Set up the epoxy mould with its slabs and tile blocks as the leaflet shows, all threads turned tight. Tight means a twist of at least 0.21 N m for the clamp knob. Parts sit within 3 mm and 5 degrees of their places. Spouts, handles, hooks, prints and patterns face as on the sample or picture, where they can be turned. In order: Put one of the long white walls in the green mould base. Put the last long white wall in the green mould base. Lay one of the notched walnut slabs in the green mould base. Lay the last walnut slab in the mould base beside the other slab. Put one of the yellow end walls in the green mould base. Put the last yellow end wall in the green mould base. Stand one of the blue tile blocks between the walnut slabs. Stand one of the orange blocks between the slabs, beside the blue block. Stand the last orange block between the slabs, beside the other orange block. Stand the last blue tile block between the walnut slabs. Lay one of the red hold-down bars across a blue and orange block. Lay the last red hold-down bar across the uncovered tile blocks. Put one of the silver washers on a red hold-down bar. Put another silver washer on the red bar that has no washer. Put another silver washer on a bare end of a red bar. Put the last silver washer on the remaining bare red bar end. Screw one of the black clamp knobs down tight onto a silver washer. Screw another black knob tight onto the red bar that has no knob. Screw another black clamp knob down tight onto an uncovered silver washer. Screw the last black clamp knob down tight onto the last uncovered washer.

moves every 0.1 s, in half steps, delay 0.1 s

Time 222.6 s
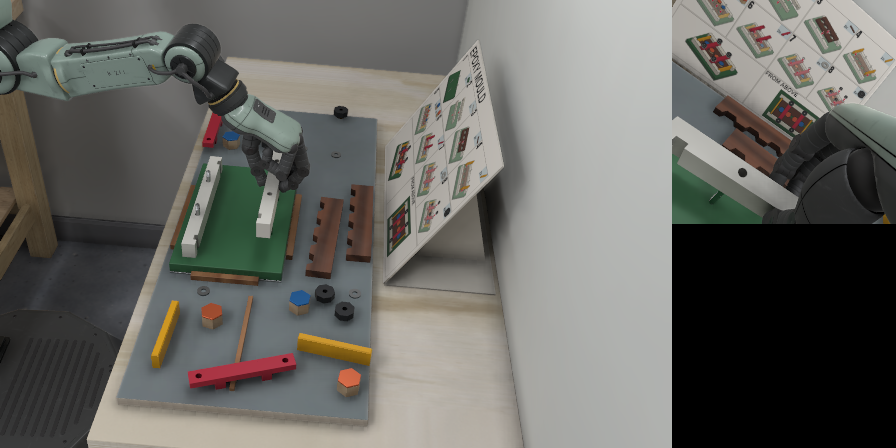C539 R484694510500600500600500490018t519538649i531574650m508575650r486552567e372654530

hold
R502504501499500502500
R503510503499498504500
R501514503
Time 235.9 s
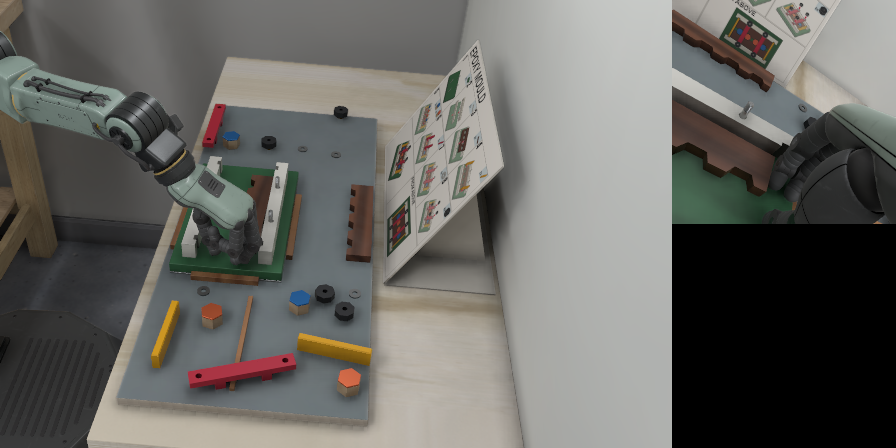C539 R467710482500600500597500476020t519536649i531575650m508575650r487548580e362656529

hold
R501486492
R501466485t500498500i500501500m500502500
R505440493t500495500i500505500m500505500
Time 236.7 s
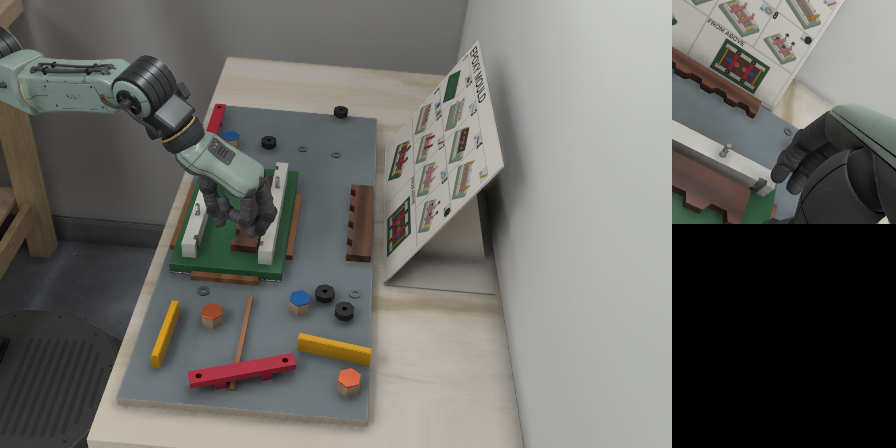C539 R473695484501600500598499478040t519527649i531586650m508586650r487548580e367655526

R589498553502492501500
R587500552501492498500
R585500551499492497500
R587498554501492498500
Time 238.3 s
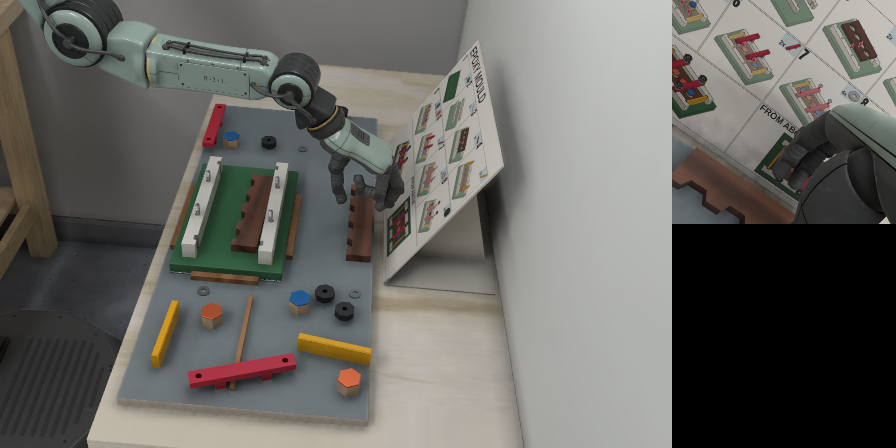C539 R523705514500600500600500493049t519522649i531590650m508590650r487548580e408637526

R497538501
R497540501
R500532500
R494520500
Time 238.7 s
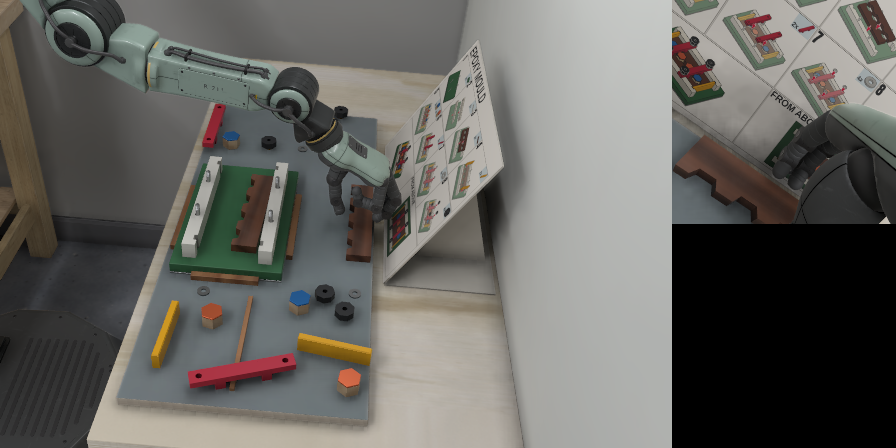C539 R522712514500600500600500493049t519522649i531590650m508590650r487548580e409637526

R487508501
R482502502
R480500501
R491498501
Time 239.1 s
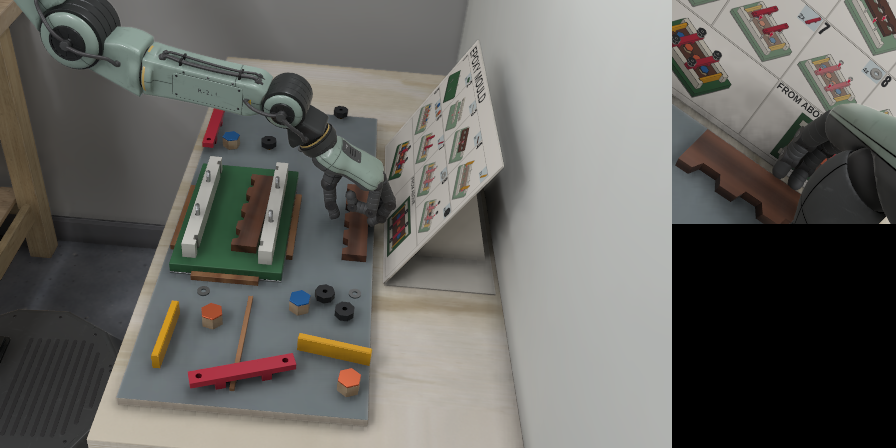C539 R519714515500600500600500493049t519522649i531590650m508590650r487548580e406639526

R502496501
R506496500
hold
hold
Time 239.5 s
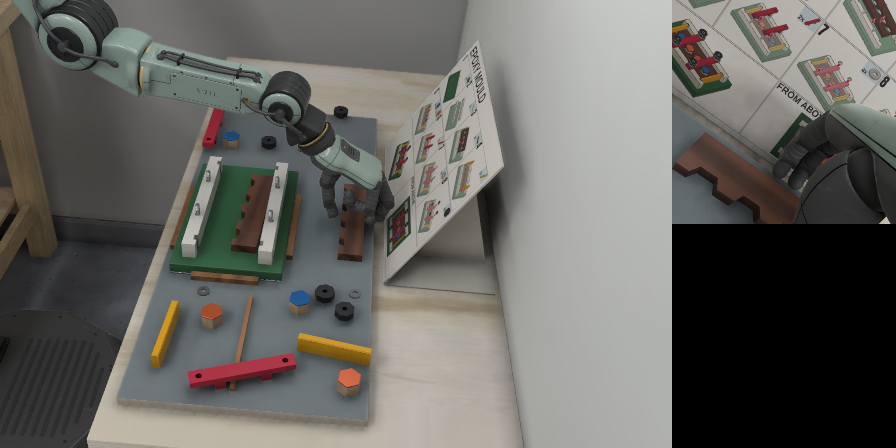C539 R520714515500600500600500493049t519522649i531590650m508590650r487548580e406639526

hold
R505500515
R511502528
R510506530
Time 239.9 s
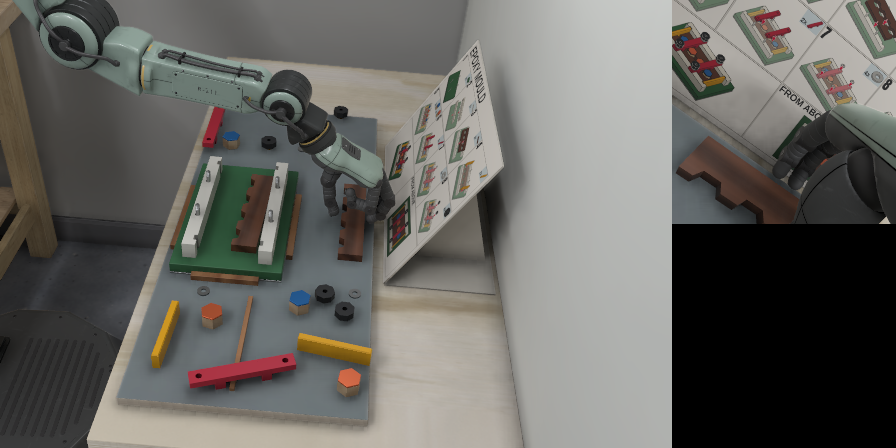C539 R520713517500600501600500493049t519522649i531590650m508590650r487548580e406639527

R507512522t501503500i500499500m500499500
R502512511500502500500t501506500i500495500m500495500
R499510502
Rt500505500i500495500m500495500
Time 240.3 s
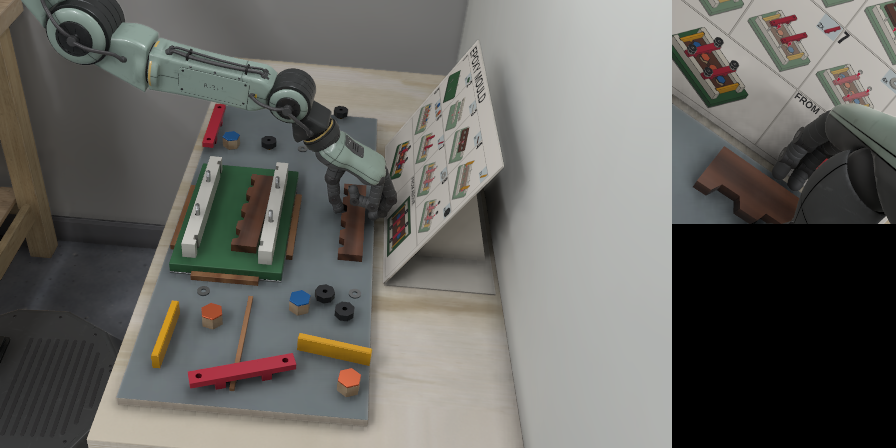C539 R521716521500600500600500492040t520527649i531586650m508586650r487548580e408638529

Rt500504500i500495500m500495500
Rt499504500m500495500
Rt500504500i500495500m500495500
Rt500504500i500495500m500495500
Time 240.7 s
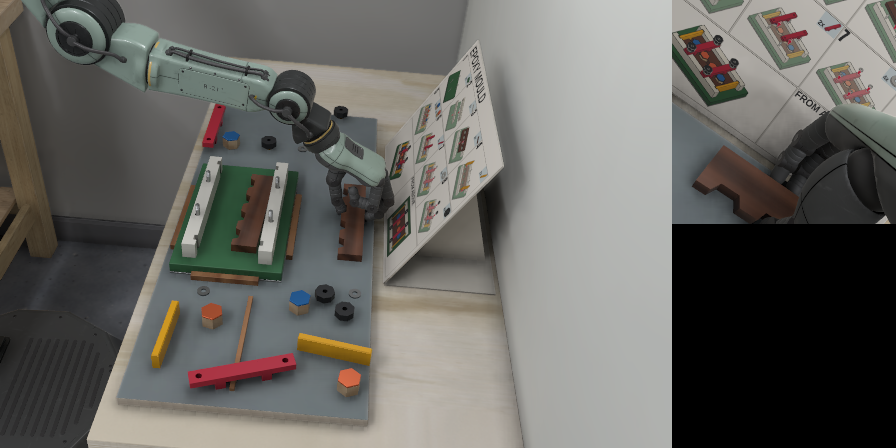C539 R521716520500600500600500492032t520531649i531582650m508582650r487548580e408638529

R500500500t500501500i501500500m500499500
Rt501509498i500497499m500497499r500500499
Rt501519495i499494498m500493497r500500496
Rt502524493i498490497m500490496
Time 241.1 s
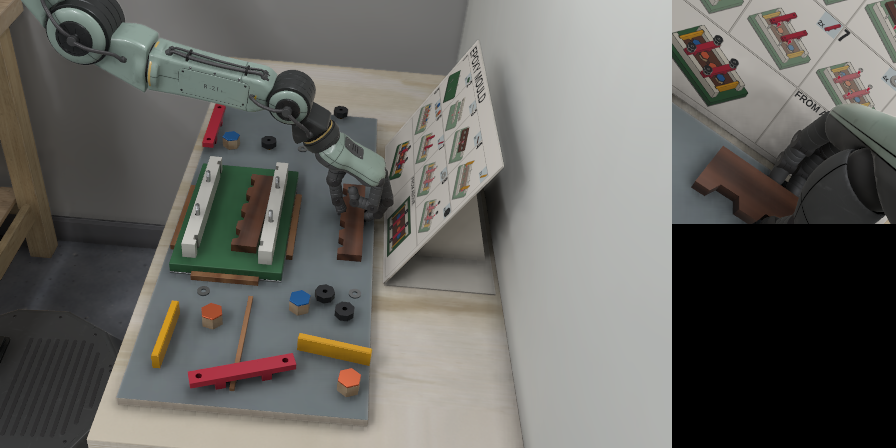C539 R521716520500600500600500492029t520532649i531580650m508580650r487548578e408638529

Ri498490497r500500496
Rt502523493i499488497m499488496r500500497
Rr500500497
R500496500r500501497
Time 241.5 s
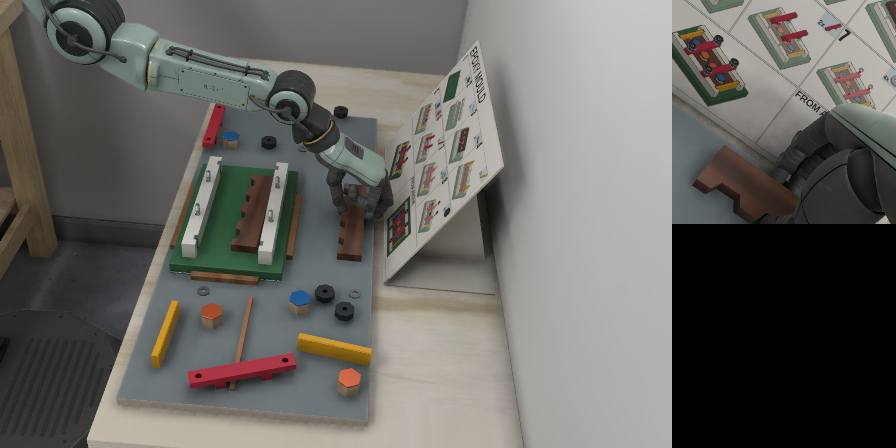C539 R521716520500600500600500492028t520533648i531580650m508580650r487548574e408638529

R500476500
R500452500i498489497r500501497
R500424500
R496406500500496500500r500501497
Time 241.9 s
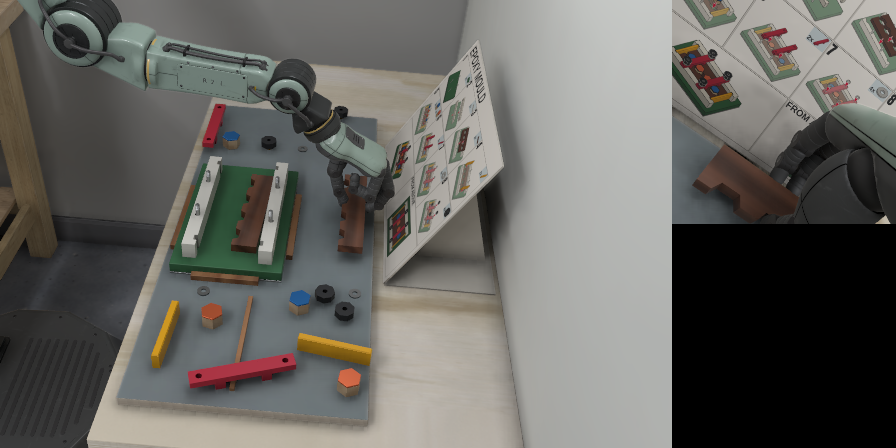C539 R521709520500600500600500492028t520533649i531580650m508580650r486550571e407639529

R478410496500482500500
R460428493500466500500
R448458491500454500500r500501499
R442486489499450502500
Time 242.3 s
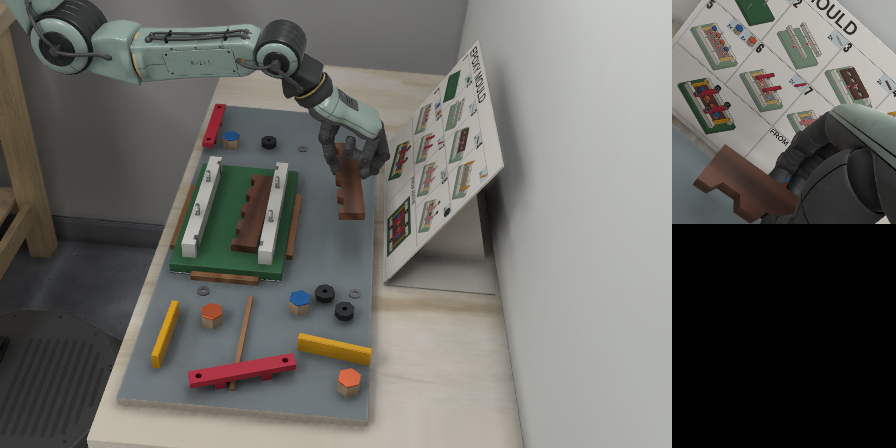C539 R514691519501600500599499515028t520533649i530580650m508580650r486551568e400643527

R440500488499448502500
R440502490502448501500
R440500490502448501500
R438500489499448502500
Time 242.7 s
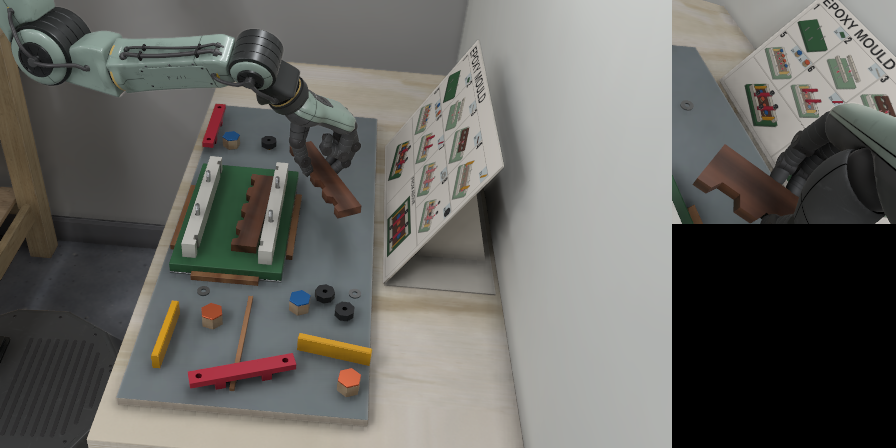C539 R500691517501600500586499551028t520533649i530580650m508580650r486551568e395645522

R440500490499446502500
R440502488499446502500
R440500488499448502500
R440500490501448503500
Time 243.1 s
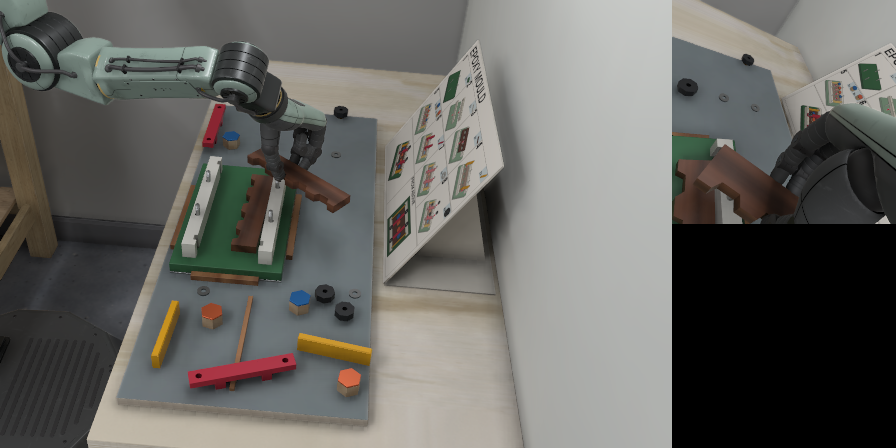C539 R487691515502600499559500581028t520533649i530580650m508580650r486551568e393645519

R440500490501448503500
R441502491499450502500
R450516492499456502500
R460530493499466502500
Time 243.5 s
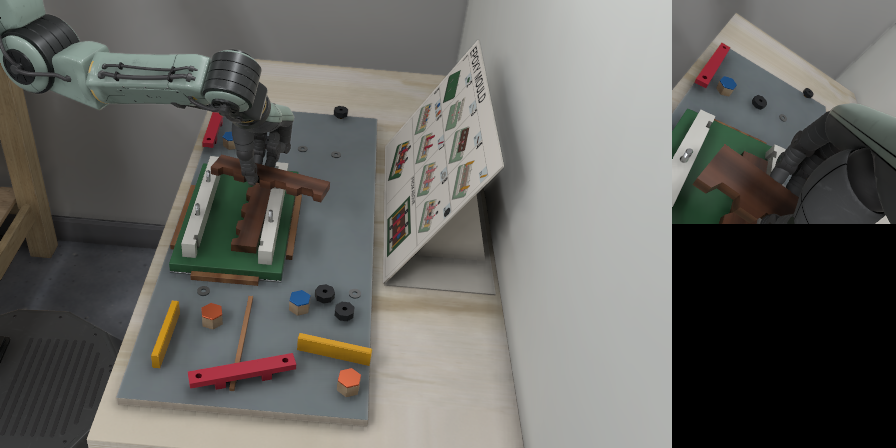C539 R475692513502600499526500597028t520533649i530580650m508580650r486551568e393645517

R478540496499480502500
R492540499
R500526500
R500510500
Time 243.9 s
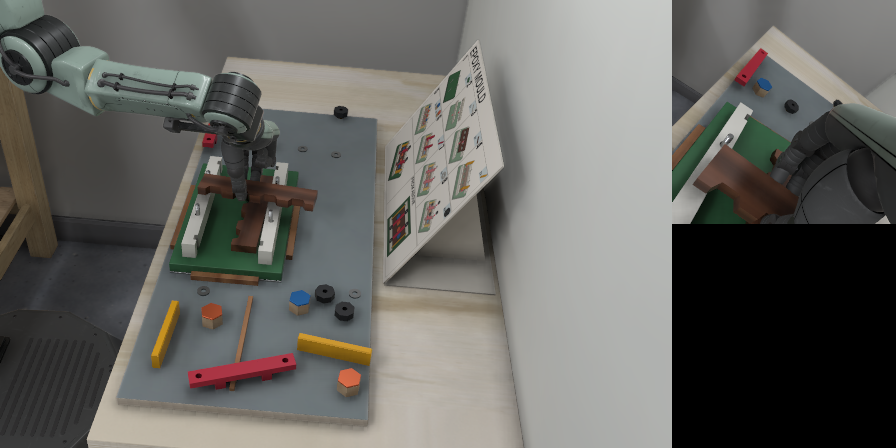C539 R472700512501600499517501599028t520533649i530580650m508580650r486551568e393645517

hold
hold
R498506499502498501500
R498514499
R500514500
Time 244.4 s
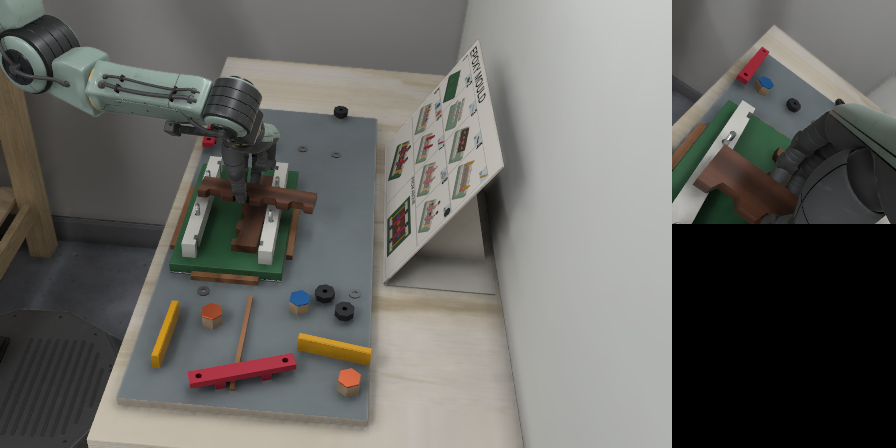C539 R471701512501600499516500599028t520533649i530580650m508580650r486551568e393645517

R500510500t501517496i499492498m500491497
Rt500506499i500497499m500497499
Rt500499500i500501500m500501500
hold
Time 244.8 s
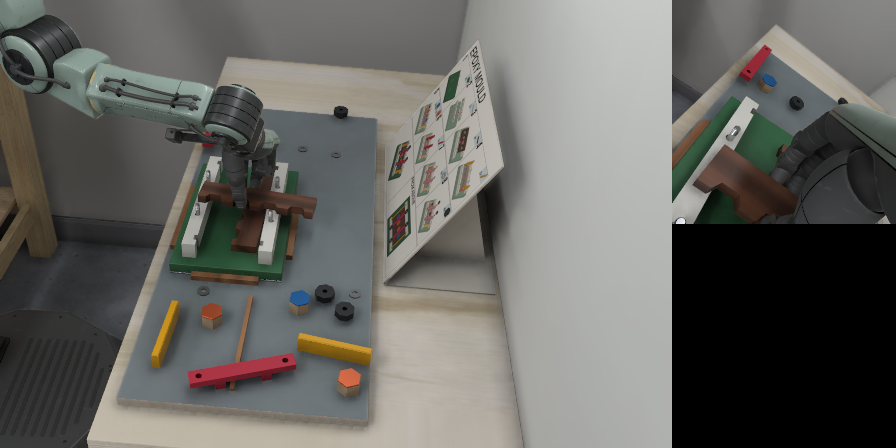C539 R471703512501600500516500599029t520532649i531580650m508580650r486551568e393645517

Ri500501500m500501500
Rt500500499i500501500m500501500
Rt500498500i500503500m500503500
Rt500493500i500507500m500507500r500499503
Rt500493500r500498507
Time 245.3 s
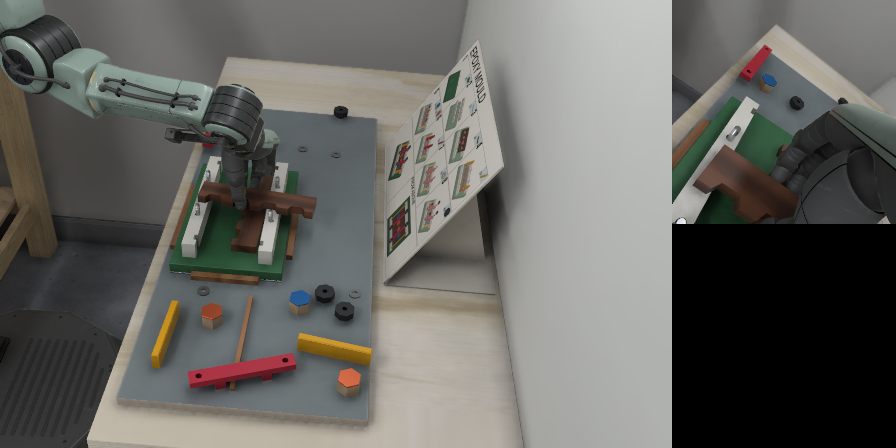C539 R471703512501600500516500599035t519530648i531583650m508583650r486551568e393645517

Rt500495500i500504500m500504500r500497508
Rr500498508
R500496500
R500478500r500500503
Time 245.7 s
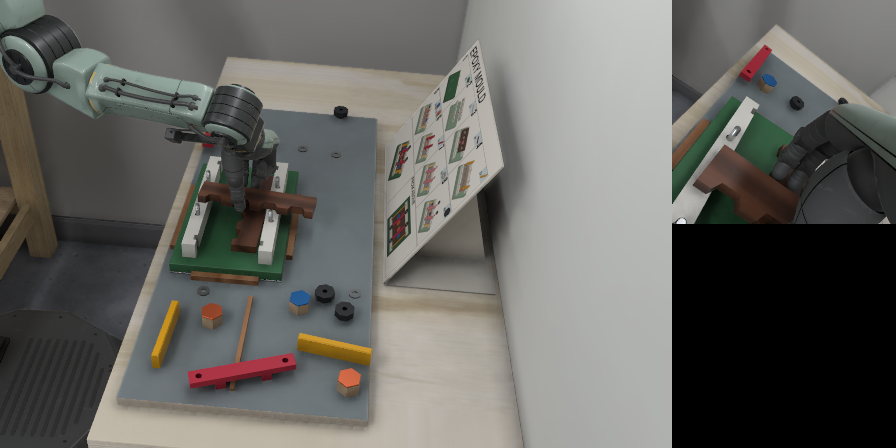C539 R471703512501600500516500599046t519523649i531589650m508589650r487548578e393645517

R500460500500502500500t500499500i500501500m500501500
R504460500500518500500r500500501
R509470499500536500500i500501500
R511484498502544501500
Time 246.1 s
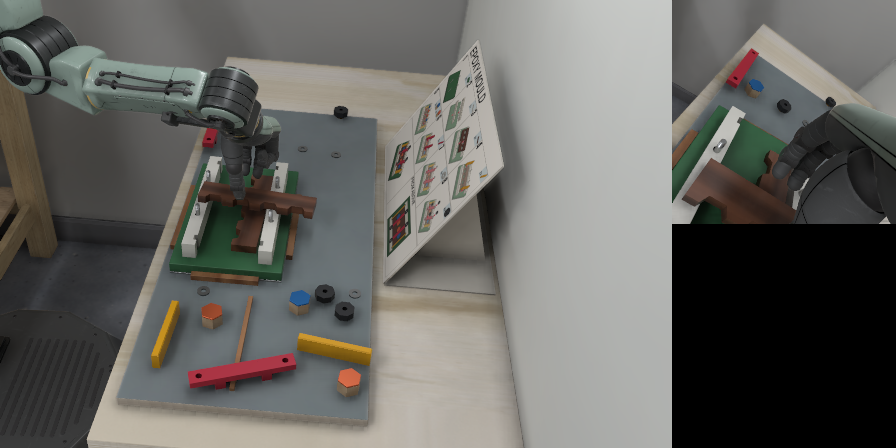C539 R472695512501600499530500595048t519523649i531589650m508590650r487548579e390646517

R511496498502548501500
R514500497501550498500
R513500499501550498500
R511498498500550500500
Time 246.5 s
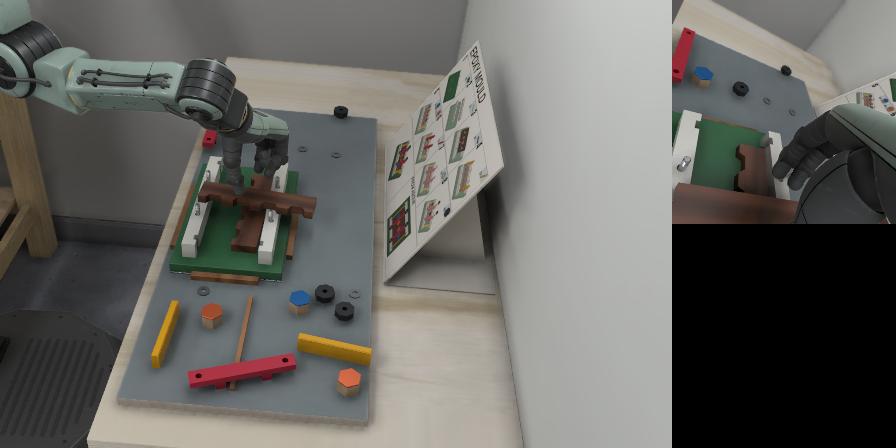C539 R475694511501600500559499581048t519523649i531590650m508590650r487548579e385649519

R511498498500550500500
R513500499498550499500
R513500499498550499500
R513500499501550498500
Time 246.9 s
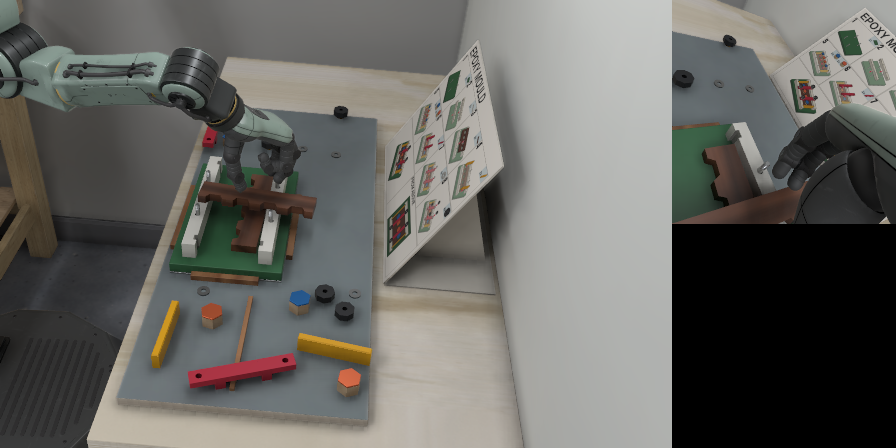C539 R478694511500600500588500548048t519523649i531590650m508590650r487548579e376653525

R513500499501550498500
R511500498500550500500
R514498497500550500500
R513500499498550499500
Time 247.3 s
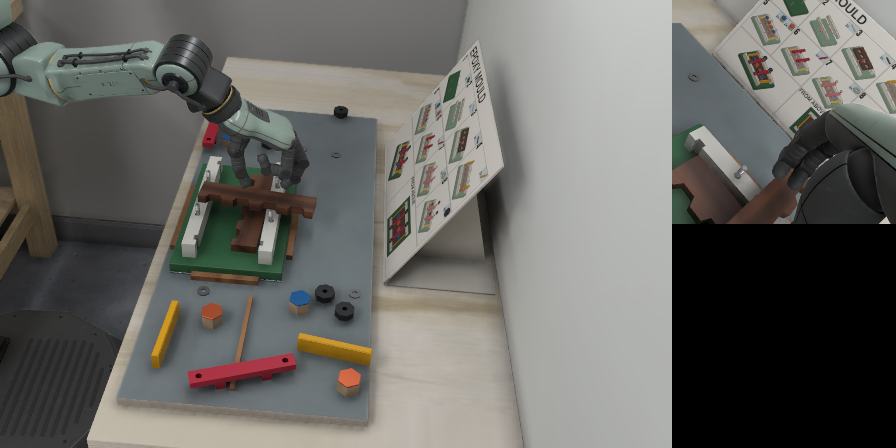C539 R481694510500600501599500515048t519523649i531590650m508590650r487548579e373654528

R513500499498550499500
R513498499500550500500
R513498499500550500500
R513500499500550500500
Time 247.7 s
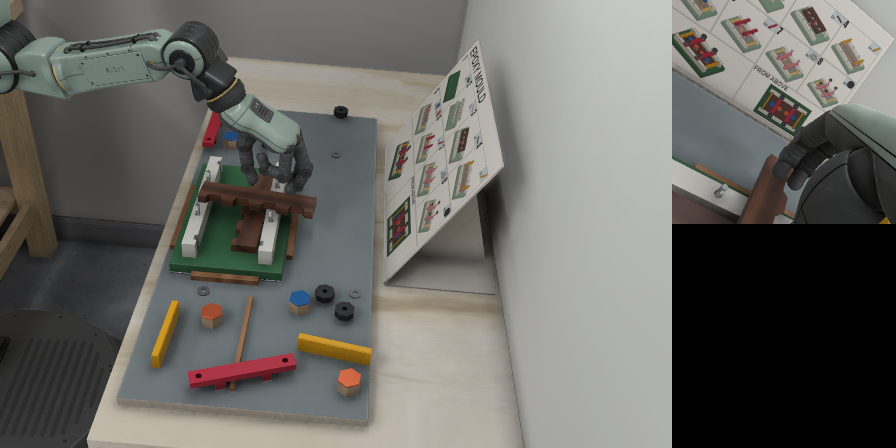C539 R484694510500600500597500477048t519523649i531590650m508590650r487548579e371655531

R513500499500550500500
R513498499500550500500
R513498499500550500500
R513498499500550500500
